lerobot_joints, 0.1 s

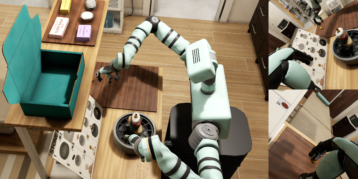R joints 115 59 -88 105 102 -96 120, 567 -129 139, -1 1 -100, 96 -29 -1, 38, tips 13 14 105, 20 65 105, 6 65 105. L joints 115 114 -67 107 164 -102 12, 380 352 312, 0 0 -100, -65 76 0, 81, tips 13 10 103, 18 -89 104, 3 -90 105. Torso joints 188. Base. Camera 389 893 1345, 1 -63 -78, -100 -7 4
{"right_j1.pos": 115.0, "right_j2.pos": 58.6, "right_j3.pos": -88.3, "right_j4.pos": 105.3, "right_j5.pos": 101.9, "right_j6.pos": -96.3, "right_j7.pos": 120.4, "right_grip.pos": 47, "right_thumb_x.pos": 12.5, "right_thumb_y.pos": 14.1, "right_thumb_z.pos": 104.5, "right_index_x.pos": 20.0, "right_index_y.pos": 64.8, "right_index_z.pos": 105.2, "right_middle_x.pos": 5.5, "right_middle_y.pos": 64.6, "right_middle_z.pos": 105.1, "left_j1.pos": 115.4, "left_j2.pos": 114.2, "left_j3.pos": -67.5, "left_j4.pos": 107.3, "left_j5.pos": 164.5, "left_j6.pos": -102.0, "left_j7.pos": 11.6, "left_grip.pos": 100, "left_thumb_x.pos": 12.7, "left_thumb_y.pos": 10.3, "left_thumb_z.pos": 103.3, "left_index_x.pos": 17.8, "left_index_y.pos": -89.0, "left_index_z.pos": 104.3, "left_middle_x.pos": 3.4, "left_middle_y.pos": -89.5, "left_middle_z.pos": 105.2, "t1.pos": 188.5, "forward.pos": 0.0, "left.pos": 0.0, "turn_left.pos": 0.0}

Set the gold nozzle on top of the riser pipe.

{"right_j1.pos": 110.9, "right_j2.pos": 60.6, "right_j3.pos": -88.9, "right_j4.pos": 100.7, "right_j5.pos": 97.7, "right_j6.pos": -93.9, "right_j7.pos": 117.4, "right_grip.pos": 47, "right_thumb_x.pos": 12.7, "right_thumb_y.pos": 13.6, "right_thumb_z.pos": 104.5, "right_index_x.pos": 20.0, "right_index_y.pos": 64.8, "right_index_z.pos": 105.4, "right_middle_x.pos": 5.3, "right_middle_y.pos": 64.9, "right_middle_z.pos": 105.1, "left_j1.pos": 115.4, "left_j2.pos": 114.2, "left_j3.pos": -67.5, "left_j4.pos": 107.3, "left_j5.pos": 164.4, "left_j6.pos": -102.0, "left_j7.pos": 11.6, "left_grip.pos": 100, "left_thumb_x.pos": 12.7, "left_thumb_y.pos": 10.3, "left_thumb_z.pos": 103.3, "left_index_x.pos": 17.8, "left_index_y.pos": -89.0, "left_index_z.pos": 104.3, "left_middle_x.pos": 3.4, "left_middle_y.pos": -89.5, "left_middle_z.pos": 105.2, "t1.pos": 188.4, "forward.pos": 0.0, "left.pos": 0.1, "turn_left.pos": 0.0}
